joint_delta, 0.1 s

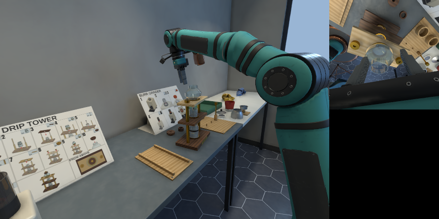R joints 28 12 64 -11 108 110, 639 -350 349, -15 -12 -98, 63 -77 0, 68. Camera 263 397 443, 54 -79 -29, -83 -55 -6

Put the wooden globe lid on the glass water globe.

R459526504417477420500
